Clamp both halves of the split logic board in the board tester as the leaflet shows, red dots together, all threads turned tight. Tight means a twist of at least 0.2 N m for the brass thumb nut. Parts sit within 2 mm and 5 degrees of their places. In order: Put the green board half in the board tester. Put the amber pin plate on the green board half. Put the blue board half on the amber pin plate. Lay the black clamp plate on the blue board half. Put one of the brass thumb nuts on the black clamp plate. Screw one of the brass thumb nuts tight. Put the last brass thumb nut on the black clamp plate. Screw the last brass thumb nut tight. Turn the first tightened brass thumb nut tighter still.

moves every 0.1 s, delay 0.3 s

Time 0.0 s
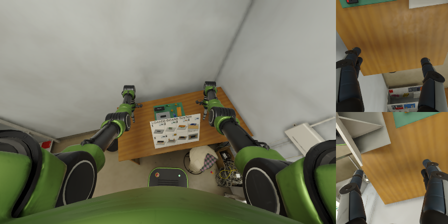C559 R576707384500600500503500600126t500425646i512574647m488574647e567621321 L430714381500600500497500400126t500575645i512426647m488426647e439628318

R500498498 L500499498
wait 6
R500499497
hold
Rt500501500i500499500m500499500
R503498497501501500500t500509500i500491500m500491500
R508499497501503501500t500512500i500488500m500488500
R517499495502506502500t500511499i500489499m500489499
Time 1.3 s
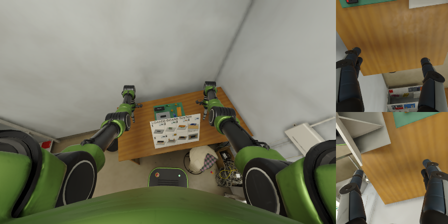C559 R577707384500600500503500600126t500425646i512573647m488573647e567620321 L430714381500600500497500400126t500575645i512426647m488426647e439628318

R526500494502509504500t500510499i500490499m500490499
R534500492502512505500t500511500i500489500m500489500
R537499492503513505500t500512500i500488500m500488500
R537499492503513505500t500512500i500488499m500488499
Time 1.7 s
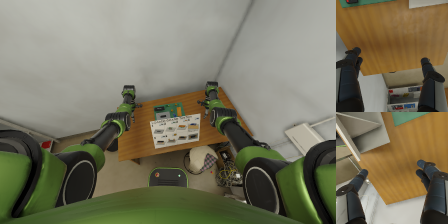C559 R581707384498600501509499600103t500439645i512559647m488559647e570622319 L430714381500600500497500400126t500575645i512426647m488426647e439628318

R536499491503513504500t500512495i500488494m500488494
R536499490503513504500t500512490i500487489m500487489 L500498498
R536499489503513504500t500513485i500487486m500487486
R532499489503512504500t500512489i500489490m500489490
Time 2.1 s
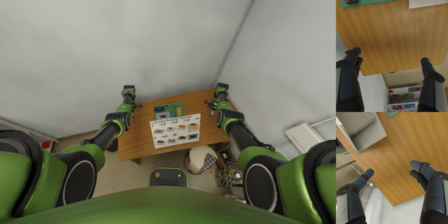C559 R594707382493600505524497597072t500454644i512544645m488544645e578622317 L430714381500600500497500400126t500575645i512426647m488426647e439628318

R524499491502509503500t500511494i500490495m500490495
R514498494502506502500t500501500i500501500m500501500
R506498496t500509496i500493498m500493498
Rt500504498i500497499m500497499
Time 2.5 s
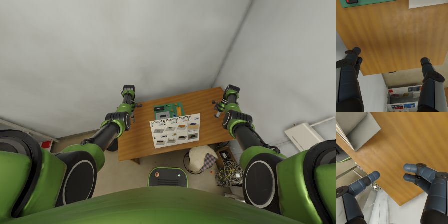C559 R605707379489599510538495592041t500470631i512528631m488528631e585622314 L430714381500600500497500400126t500575645i512426647m488426647e439628318

Rt500508496i500493497m500493497
R499499498t500501500i500499500m500499500
Rt500498502
Rt500497502
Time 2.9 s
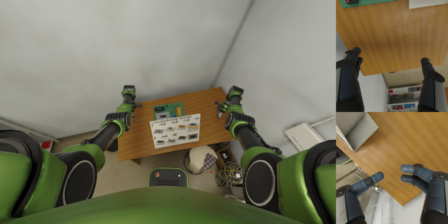C559 R607707379488599511540495591030t500476628i512524630m488524630e586623313 L430714381500600500497500400126t500575645i512426647m488426647e439628318

hold
hold
hold
R498497496
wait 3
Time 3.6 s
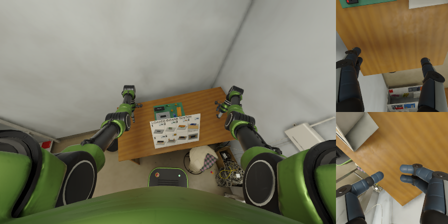C559 R607707379488599511540495591032t500475629i512523630m488523630e586623313 L430714381500600500497500400126t500575645i512426647m488426647e439628318

hold
B501500502
B506502511
B513504526
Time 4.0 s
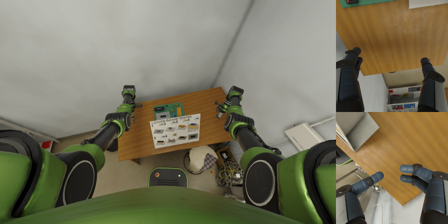C559 R606707378488599511540495591032t500475629i512523630m488523630e586624313 L430714381500600500497500400126t500575645i512426647m488426647e439628318

B521507541
B528509554
B534512565
B537514573
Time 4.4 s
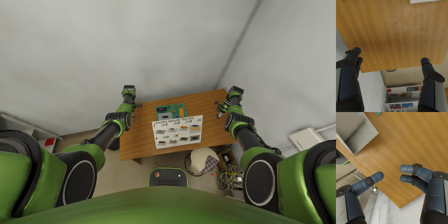C558 R606707379488599511540494591032t500475629i512523630m488523630e585623315 L429713383500600500497500400126t500575645i512426647m488426647e438627321

B539515577
B539514577
B537514574
B533512567
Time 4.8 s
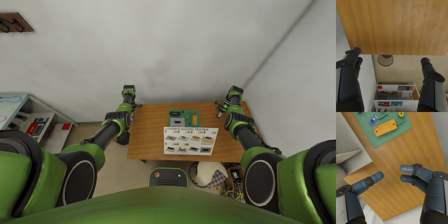C559 R606707378488599511540495591032t500475629i512523630m488523630e585623312 L429714381500600499497499400126t500575645i512426647m488426647e438628317

B529510557
B523507545
B515505530
B507503514
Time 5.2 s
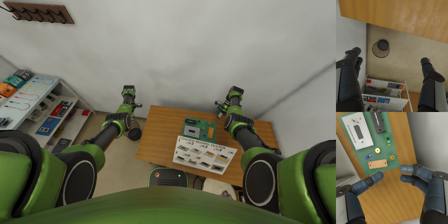C559 R607707377489599511540495591032t500475629i512523630m488523630e587624311 L430714381501600499497500400126t500575645i512426647m488426647e440628316

hold
hold
hold
hold
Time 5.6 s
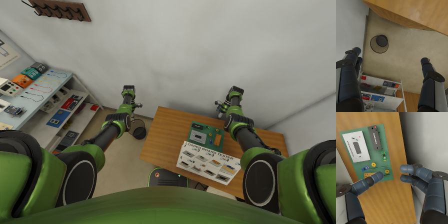C559 R607707377489599511540495591032t500475629i512523630m488523630e586624311 L430714381501600500497500400126t500575645i512426647m488426647e440629316

hold
hold
hold
hold
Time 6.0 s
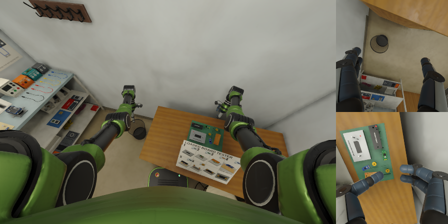C559 R606707378488599511540495591032t500475629i512523630m488523630e586624313 L430714382500600500497500400126t500575645i512426647m488426647e439628319

hold
hold
hold
hold
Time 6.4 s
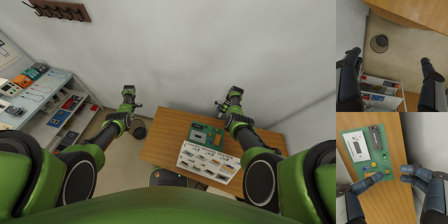C559 R606707378488599511540495591032t500475629i512523630m488523630e586624312 L430714381500600500497500400126t500575645i512426647m488426647e439628318

R499500499 L500500499
R499504498e501501503 L500504498e500501503
R499509497e501508503 L500510498e500508503
R499516497e500516502 L499517497e500516503
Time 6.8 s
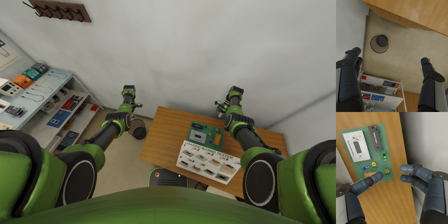C559 R606707378488599511540495591032t500475629i512523630m488523630e586624313 L430714381500600500497500400126t500575645i512426647m488426647e439628318

R499522498e501519504 L499523498e499519504
R499529499e502518506 L499528498e499518507
R499530499e502518507 L500529499e499518508
R499528498e502520505 L500527499e500520506
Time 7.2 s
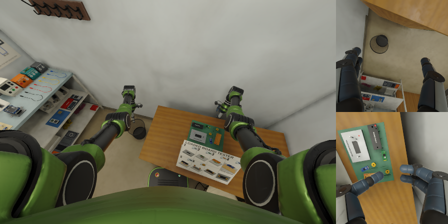C559 R606707378488599511540495591032t500475629i512523630m488523630e586624313 L430714381500600500497500400126t500575645i512426647m488426647e439628318

R499525498e501522503 L500526498e500522504
R500524498e501522503 L500525498e500522504
R500524498e501522504 L500525498e500522504
R499525498e501522504 L500525498e500522504
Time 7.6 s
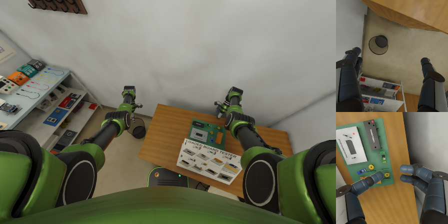C559 R606709378488599511540495591032t500475629i512523630m488523630e586623313 L430715381500600500497500400126t500575645i512426647m488426647e439627319

R499524498e501523503 L500524498e500523503
R499524498e501522503 L499525498e500522503
R499524498e501521503 L499525498e500521504
R499523498e501522503 L499524498e500522504
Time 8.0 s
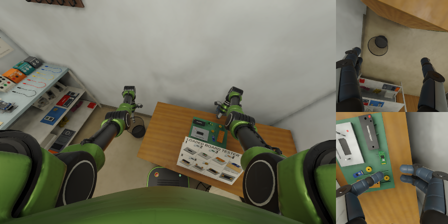C559 R606709378488599511540495591032t500475629i512523630m488523630e586623314 L430715381500600500497500400126t500575645i512426647m488426647e439627319

R499524498e501521504 L500524498e500522504
R499523498e501522503 L500523498e500522503
R499523498e501522503 L500522498e500522503
R500522499e501522503 L500522499e500522503
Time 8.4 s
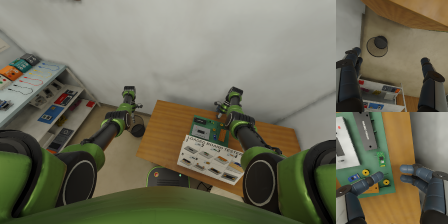C559 R606709378488599511540495591032t500475629i512523630m488523630e586623314 L430716381500600500497500400126t500575645i512426647m488426647e439627319

R499524498e501522503 L500524499e500523503
R499523498e500524502 L500523498e500524502
R499519498e499526500 L500519498e500526500
R499512499e499521500 L500512498e500520499
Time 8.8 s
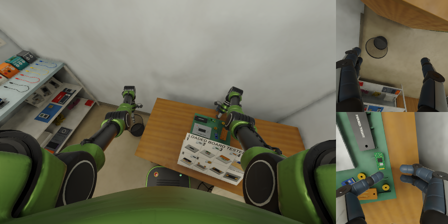C559 R606709378488599511540495591032t500475629i512523630m488523630e586623314 L430715382500600500497500400126t500575645i512426647m488426647e439627319

hold
L499501499
hold
R500499498
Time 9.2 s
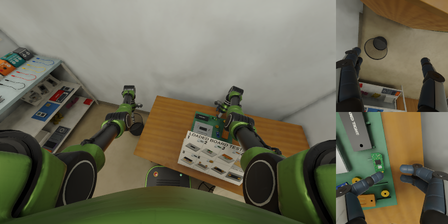C559 R606707378488599511540495591032t500475629i512523630m488523630e586624312 L430713381500600500497500400126t500575645i512426647m488426647e439628318

hold
hold
R496503495499500501500 L500499498
R492508491
R487514486498499502500
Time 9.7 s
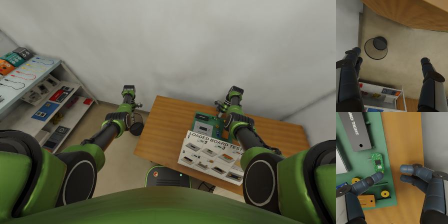C559 R606707378488599511540495591032t500475629i512523630m488523630e586624313 L430714382500600500497500400126t500575645i512426647m488426647e439628318

R485517484498499502500
R486517485498499502500
R489516487498499502500
R493512491
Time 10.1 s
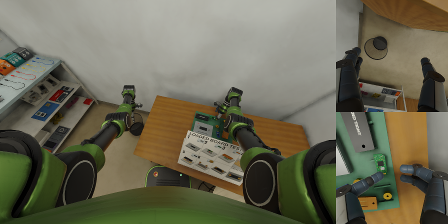C559 R604710375487599509540497592032t500475629i512523630m488523630e585626311 L430714381500600500497500400126t500575645i512426647m488426647e439628318

R496510495
hold
hold
R500499498
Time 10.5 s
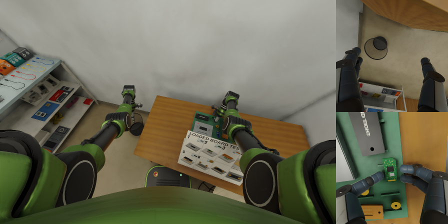C559 R600716372485599507539500592032t500475629i512523630m488523630e584626311 L430714381500600500497500400126t500575645i512426647m488426647e439628318

hold
Rt500505500i500495500m500495500
R499499498
Rt500505500i500495500m500495500
Rt500505500i500495500m500495500
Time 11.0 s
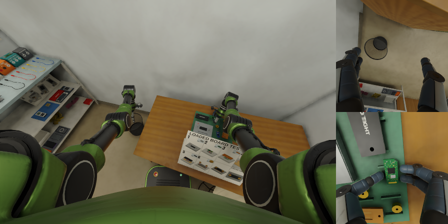C559 R600717372485599507539500592030t500476629i512523630m488523630e584626312 L430714381500600500497500400126t500575645i512426647m488426647e439628318

Rt500505500i500495500m500495500
Rt500501500i500500501m500500501
Rt500501499i500499499m500499499
Rt500502498i500498498m500498498
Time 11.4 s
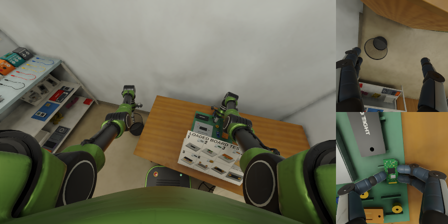C559 R600717372485599507539500592018t500482630i512517631m488517631e584626311 L430714381500600500497500400126t500575645i512426647m488426647e439628318

hold
Rt500503499i500497499m500497499
Rt500503499i500497499m500497499
hold
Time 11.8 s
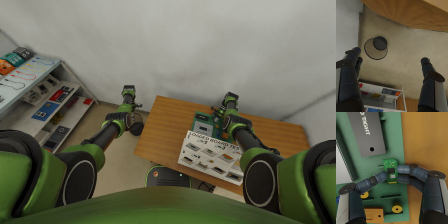C559 R600717372485599507539500592017t500483628i512517630m488517630e584626312 L430714381500600500497500400126t500575645i512426647m488426647e439628318

Rt500504499i500496499m500496499
Rt500504498
Ri500496498
hold
R499498499
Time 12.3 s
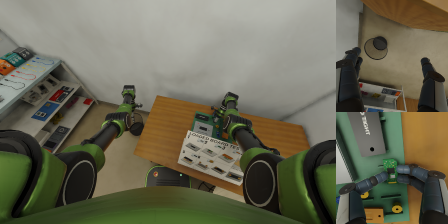C559 R600717372485599507539500592016t500484628i512517630m488517630e584626312 L430714382500600500497500400126t500575645i512426647m488426647e439628318

hold
hold
hold
R500497498
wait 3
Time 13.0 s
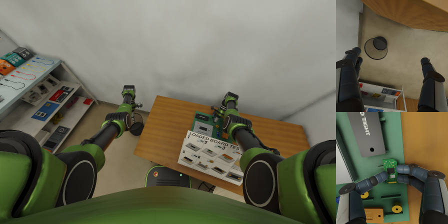C559 R600717372485599507539500592016t500483628i512516630m488516631e584626311 L430714381500600500497500400126t500575645i512426647m488426647e439628318

hold
R499495499e501493503 L500495499e500493504
R499489499e501487503 L500489499e500487504
R499480499e501480502 L500480499e500479503
R499472498e500477500 L500473498e500475501
R499467497e499476499 L500468498e500470504
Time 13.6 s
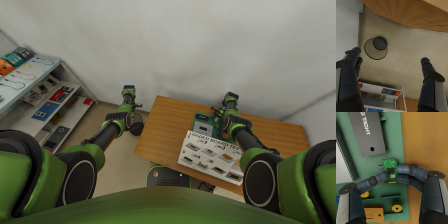C559 R600716372485599507539500592016t500483628i512516630m488516631e584626311 L430714381500600500497500400126t500575645i512426647m488426647e439627318

R499467498e500473500 L499468498e499467505
R499469498e501470502 L499468498e499465506
R499470498e501469503 L500469498e499466506
R500471498e501468504 L500470498e500468504
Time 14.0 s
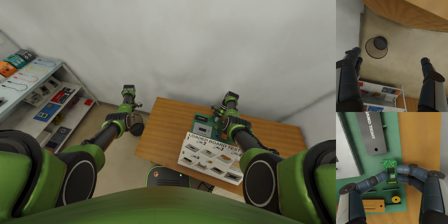C559 R600715372485599507539499592016t500483628i512516630m488516631e584626310 L430712382500600500497500400126t500575645i512426647m488426647e439627318

R500471498e502468504 L500470497e500468503
R500470498e501468503 L500470497e500468504
R499469499e501468503 L500469497e500468504
R499470499e501468503 L500469498e500467504
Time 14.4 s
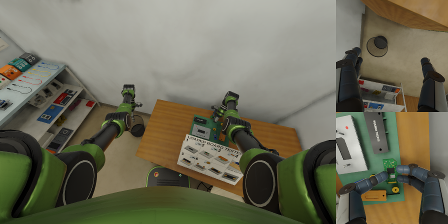C559 R600715372485599507539499592016t500483628i512516630m488516631e584626310 L430712382500600499497499400126t500575645i512426647m488426647e439627318

R499473499e502466506 L500472498e500470502
R499479498e503465508 L500478498e500470504
R499486498e503475507 L500487497e500479504
hold
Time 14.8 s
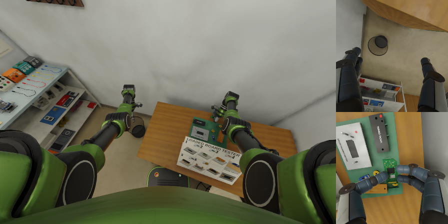C559 R600715372485599507539499592016t500483628i512516630m488516631e584626310 L430712382500600499497499400126t500575645i512426647m488426647e439627318

hold
R500498499
hold
hold
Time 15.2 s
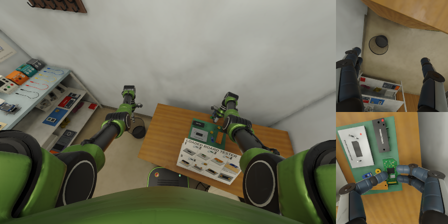C559 R600717372485599507539500592016t500483628i512516630m488516631e584626311 L430714381500600500497500400126t500575645i512426647m488426647e439628318

R494502493500500499500
R488508487500499498500
R477518478502499495500
R469524470504498493500
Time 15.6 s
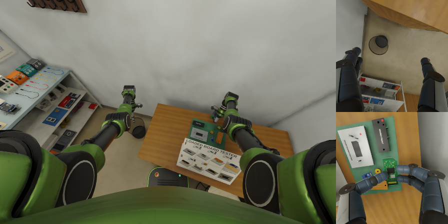C559 R600717372485599507539500592016t500483628i512516630m488516631e584627311 L430714381500600500497500400126t500575645i512426647m488426647e439628318

R462530463502498493500
R459532461497498494500
R459534461493498494500
R460535462492498494500
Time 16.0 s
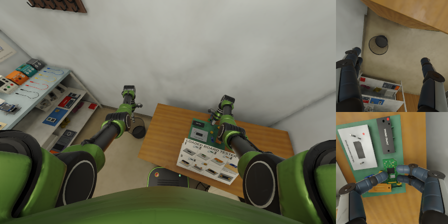C559 R593723364490599509537495593016t500483628i512516630m488516631e574640296 L430714381500600500497500400126t500575645i512426647m488426647e439628318

R465533467494498495500
R473529474497498496500
R483525484
R491521490
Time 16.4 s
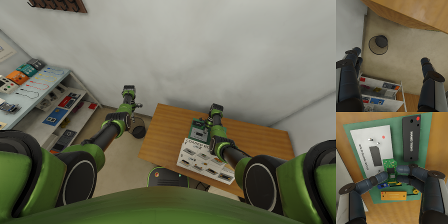C559 R579735352498600502535499594016t500483628i512516630m488516631e567646289 L430714382500600500497500400126t500575645i512426647m488426647e439628318

R497513496m500495497
R500506499500500500500
R500501499
hold
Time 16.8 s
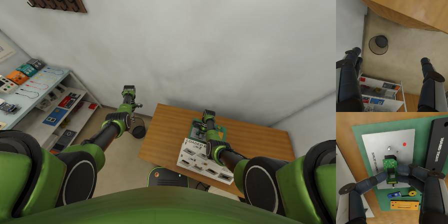C559 R574744346500600500533500594016t500483628i512516630m488516631e565646288 L430714382500600500497500400126t500575645i512426647m488426647e439628318

hold
hold
hold
hold
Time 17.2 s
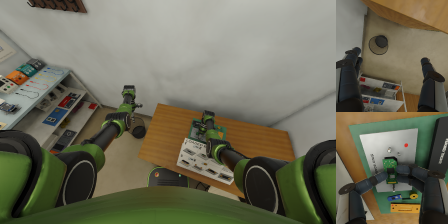C559 R573745346501600500533500594016t500483628i512516630m488516630e565646288 L430714381500600500497500400126t500575645i512426647m488426647e439628318

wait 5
R501500500
hold
hold
hold
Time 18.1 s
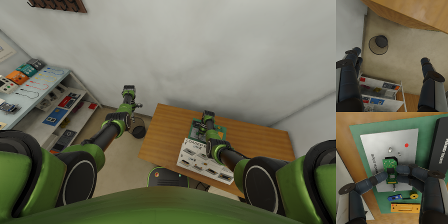C559 R573745346500600500533500594016t500483628i512516630m488516630e565646289 L430714381500600500497500400126t500575645i512426647m488426647e439628318

hold
R500501501501500502500
R500504503503500503500
R501505503504500504500
R501505501505500503500
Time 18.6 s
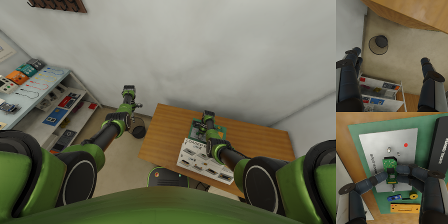C559 R574745346500600500533500594016t500483628i512516630m488516630e565646289 L430714381500600500497500400126t500575645i512426647m488426647e439628318

R501504499504500502500
hold
R500501499
hold
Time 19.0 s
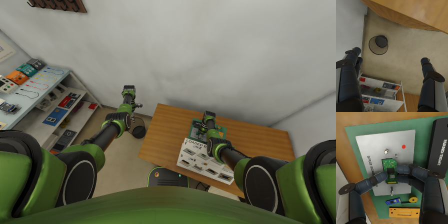C559 R574747347496600504533497594016t500483628i512516630m488516630e566646289 L430714381500600500497500400126t500575645i512426647m488426647e439628318

R500500497
R501500496t500505498i500497500m500496499
R501500496499500498500
R500500498499500497500
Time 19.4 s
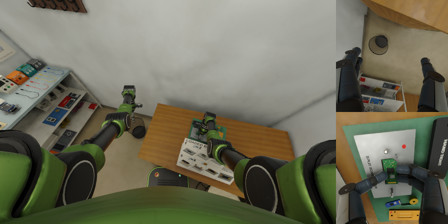C559 R574748348496600506533496594016t500483628i512516630m488516630e566646289 L430714381500600500497500400126t500575645i512426647m488426647e439628318

R500500498498500496500
R500501499498500496500
R500501499497500497500
R500501499496500499500
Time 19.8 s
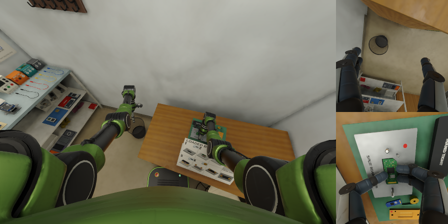C559 R574748347498600505533496594016t500483629i512516631m488516630e566646289 L430714381500600500497500400126t500575645i512426647m488426647e439628318

R500500499496500501500
R500500499496500502500t500504498i500498499m500497499
Rt500501499i500499500m500499500
Rt500499500i500501500m500501500
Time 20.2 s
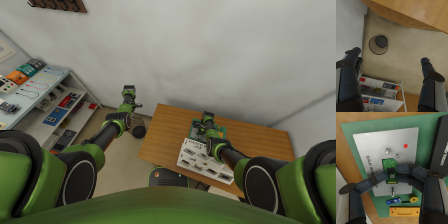C559 R574748347501600501533498594016t500483629i512516630m488516630e566644293 L430714382500600500497500400126t500575645i512426647m488426647e439628318

Rt500498500i500503501m500503501
R500500498t500496500i500504501m500504501
Ri500504500m500504500
Rt500496500i500504500m500504500
